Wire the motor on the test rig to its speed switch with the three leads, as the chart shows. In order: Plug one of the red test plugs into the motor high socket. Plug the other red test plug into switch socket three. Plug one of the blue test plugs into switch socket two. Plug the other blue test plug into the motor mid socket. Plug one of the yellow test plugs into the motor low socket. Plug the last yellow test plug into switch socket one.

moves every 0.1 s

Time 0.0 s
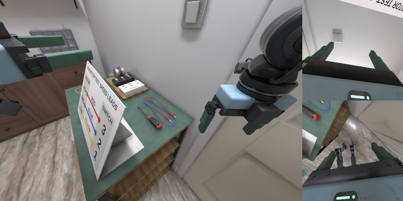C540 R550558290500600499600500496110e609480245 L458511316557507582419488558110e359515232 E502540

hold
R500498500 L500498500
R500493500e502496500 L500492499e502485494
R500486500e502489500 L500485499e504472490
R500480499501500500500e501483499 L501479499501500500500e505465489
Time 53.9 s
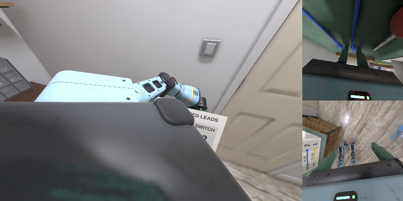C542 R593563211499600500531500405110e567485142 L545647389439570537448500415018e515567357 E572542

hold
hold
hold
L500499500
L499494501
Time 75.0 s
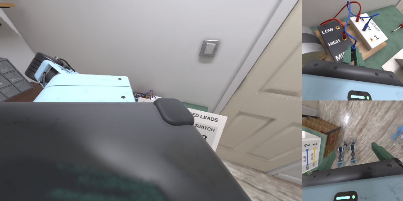C542 R593563211499600500531500405110e567485143 L473633399565564541552501415011e408539338 E572542

L500510501499500502500
L500510501500500500500
L499510501501500498500
L499509501
L499506501
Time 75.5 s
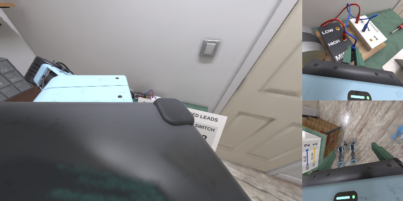C542 R593563211499600500531500405110e567485143 L473633398568559542552501415011e407541337 E572542

L499502501497499505500
L500500501
L500499501
hold
L500499501500500500500
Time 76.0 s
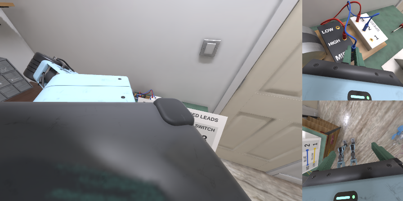C542 R593563211500600500531500405110e567485142 L473633398565563541553501415011e408538337 E572542

hold
hold
L499500501
L499501501500500500521
hold
hold
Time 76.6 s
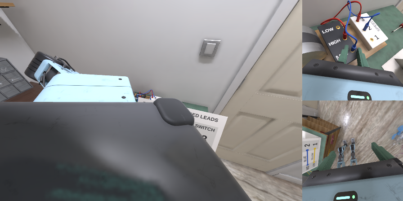C542 R593563211499600500531500405110e567485142 L473633398566564541553500415031e408538338 E572542

hold
L500499499
L498495498
L495491496498498500500
L493488494494495499500
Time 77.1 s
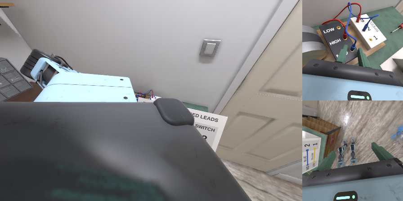C542 R593563211499600500531500405110e567485142 L471631397565564541555498416032e408536337 E572542

L492486494490492498500
L491485493486489497500
L492486493482486496500
L494489495480483496500
L495491495480482496500
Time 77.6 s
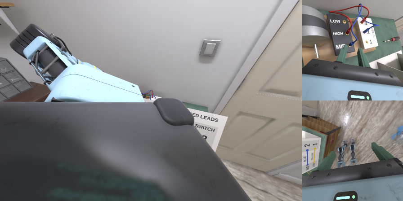C542 R593563211500600500531500405110e567485142 L467623394559572536573472437032e413520339 E572542

L495491495480481495500
L496491495480480495500
L496491496481480494500
L496491496482480494500
L496490495482479494500
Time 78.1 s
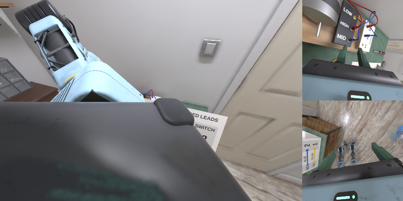C542 R593563211500600500531500405110e567485142 L465618391555578531584448482032e425506344 E572542

L496490495482479493500
L495490495483479493500
L495490495483479492500
L496490494483479492500
L496491494483479492500
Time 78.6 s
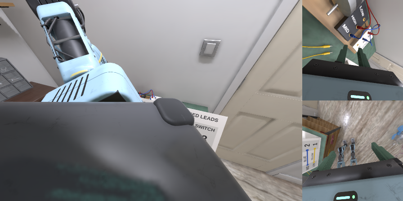C542 R593563211500600500531500405110e567485142 L463612388554579527572439533032e436498345 E572542

L496491493484479491500
L495492493484479490500e506494499
L494492493484479490500
L494493493484479489500
L495495492484480489500
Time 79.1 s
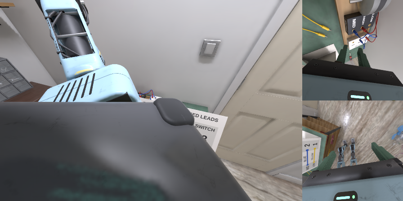C542 R593563211500600500531500405110e567485142 L460608385558577526540445573032e440494345 E572542

L495497491484480489500
L495498491484480488500
L494499491485481487500
L494501491485481486500
L495502492484482486500
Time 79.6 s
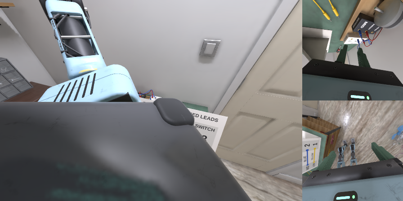C542 R593563211499600500531500405110e567485142 L457607379566569528497465594032e440496347 E572542

L495504492484483485500
L495506492484483485500
L494512491486485486500
L493520489488488488500
L492531487491492492500e488536513
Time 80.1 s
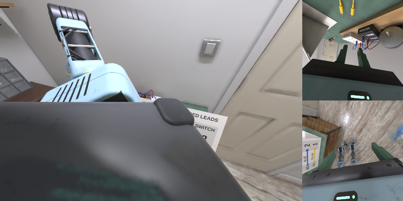C542 R593563211499600500531500405110e567485142 L454615374575559530466495594032e436507352 E572542

L493539487494495495500e492543516
L496542490498497497500e506549523
L499541492e516549524
L500532495e517539518
L501520498e513525511
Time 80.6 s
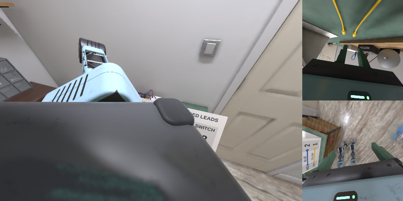C542 R593563211499600500531500405110e567485142 L452634370576557531463500593032e439531362 E572542

L501510499
hold
hold
hold
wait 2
L502503501
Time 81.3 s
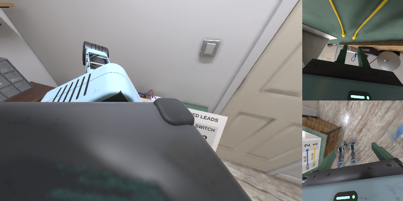C542 R593563211499600500531500405110e567485142 L453636370576557531463500593032e441534364 E572542

L505507503
L510513505499499500500e507510504
L513518506e511515506
L513520505
L512518504
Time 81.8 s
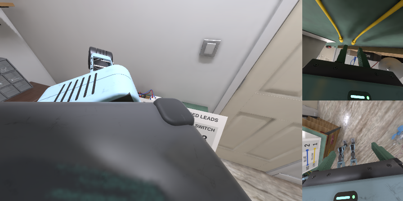C542 R593563211499600500531500405110e567485142 L458643372576557531462501593032e444541365 E572542

L508515503
L504511502
L502507501
L501505500
hold
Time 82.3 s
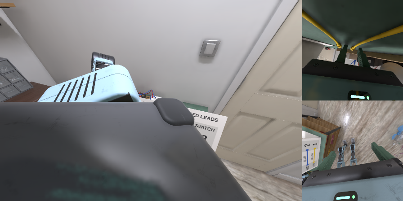C542 R593563211499600500531500405110e567485143 L460647374576557532462500592032e445545366 E572542

L501505500499500501500
hold
hold
L501503500
L501501500499500501468
hold
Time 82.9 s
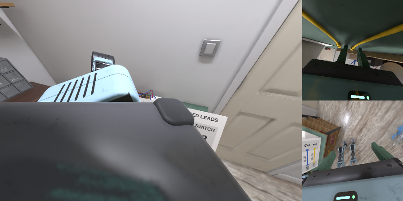C542 R593563211499600500531500405110e567485142 L460647373576557531462500592022e445544366 E572542

hold
hold
L501500500
L501494500
L501486501
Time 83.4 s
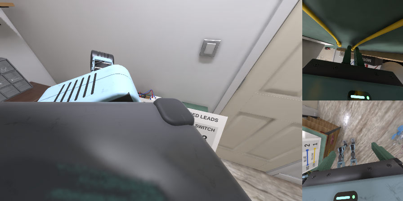C542 R593563211499600500531500405110e567485142 L461645373576558531462500592010e444543366 E572542

L501475502
L502465503500501501500
L502459505502503503500
L502457507505506505500
L502461506509510508500
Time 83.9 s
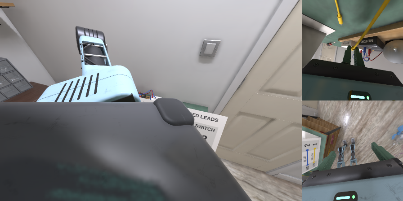C542 R593563211500600500531500405110e567485142 L461626376573561530468493594010e442521362 E572542

L502466506511513511500
L503472506513516513500
L502475507515519514500
L502477508515520514500
L503478510514520514500
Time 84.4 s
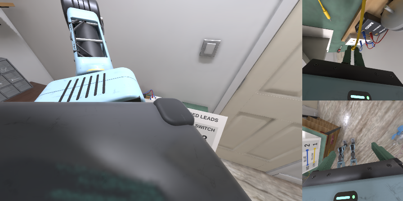C542 R593563211500600500531500405110e567485142 L463611380565572524505464593010e447501354 E572542

L504479511514521513500
L504480513514522512500
L505482515514522512500
L506484518514522511500
L507485520513523510500
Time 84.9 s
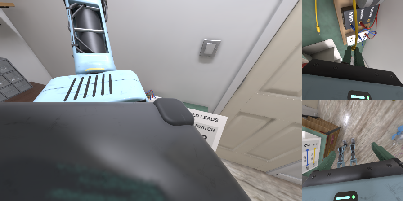C542 R593563211500600500531500405110e567485142 L465601388557580519549448570010e455490349 E572542

L507487521513524509500
L507489522513524508500
L508491522512524508500
L508492523512524507500
L509494524513524507500
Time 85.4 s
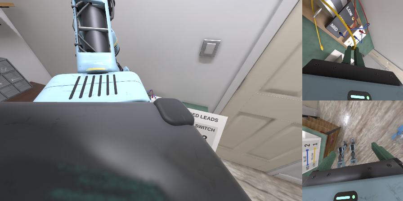C542 R593563211499600500531500405110e567485142 L470596400551585513581447527010e461489349 E572542

L509496524513525506500
L509497524512525505500
L509498525512525504500
L509500525512525503500
L509503524513525502500
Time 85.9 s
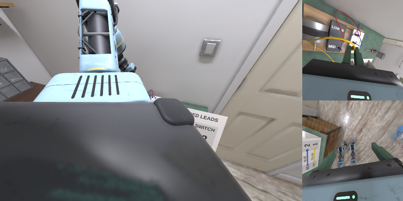C542 R593563211499600500531500405110e567485142 L475595414549587508585454474010e461494354 E572542

L509506523513525502500
L509511520513525501500e498520513
L508515517513526501500e502522514
L506520512513525500500e503523514
L504523507514525499500e498522511
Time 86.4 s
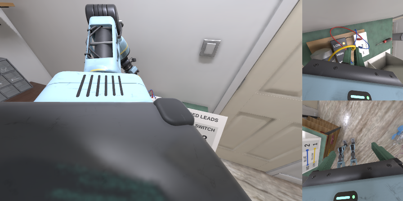C542 R593563211499600500531500405110e567485142 L479603423551586505562468428010e461506361 E572542

L503525502514525498500
L503526500514524498500e493521508
L502527498515524498500e493521508
L501528498515524497500
L501527497513521497500
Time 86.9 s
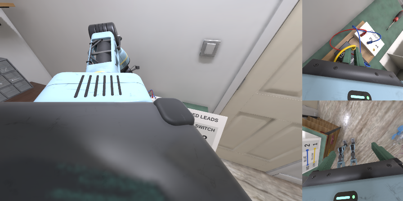C542 R593563211499600500531500405110e567485142 L480616422555583503525487404010e456518365 E572542

L501524498512518497500
L501518498509513498500
L501512499506508499500
L500506499
L500502500500501500500
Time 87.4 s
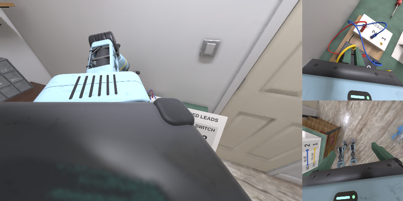C542 R593563211499600500531500405110e567485142 L480624422558581502504500400010e453526366 E572542

hold
hold
hold
hold
hold
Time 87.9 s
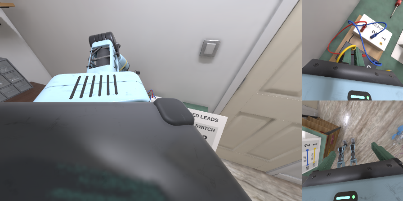C542 R593563211499600500531500405110e567485142 L480624422558581502504499400010e453526367 E572542

hold
hold
L501503501501501500500
L501506501
L502508501501500500500
L502509502
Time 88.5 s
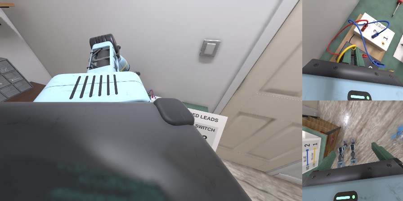C542 R593563211499600500531500405110e567485142 L481627422558581502503501400010e453528367 E572542

L501510501
L500509500501500500500
L500506500
L500504500
hold
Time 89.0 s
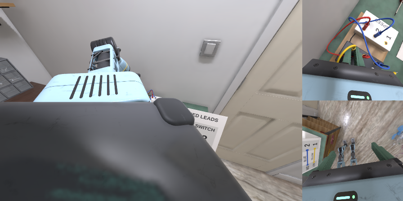C542 R593563211499600500531500405110e567485142 L481630423559581503503502400010e453531368 E572542

L500503500
hold
hold
L500503500
L500506500
L501510500
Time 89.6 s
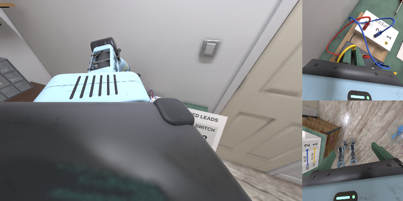C542 R593563211499600500531500405110e567485142 L481630423559581503503502400010e452531368 E572542

L501512500
L501512500500500502500
L501513500500499503500
L501514500499499503500
L500510500499500500500
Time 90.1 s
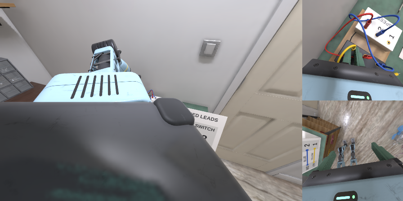C542 R593563211499600500531500405110e567485143 L481633423557582503503501400010e453533368 E572542

L500510500500500498500
L500510500500500496500
L500510500500500497500
L500506500500500500500
L500503500500500504500
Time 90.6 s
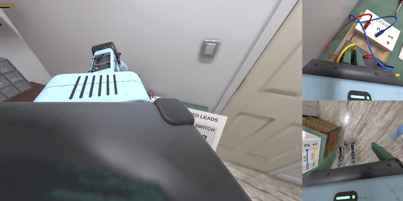C542 R593563211499600500531500405110e567485143 L481633423561579503503501400010e452535368 E572542

L500501500
L499499500
hold
hold
hold
hold
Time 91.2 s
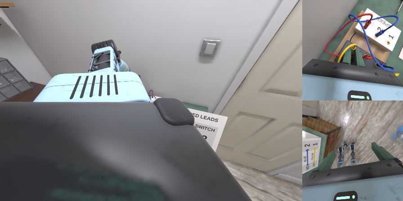C542 R593563211500600500531500405110e567485142 L481633422559581503503501400010e452533368 E572542

L499500500
L499501500500500501522
L499502500
hold
hold
L500499500
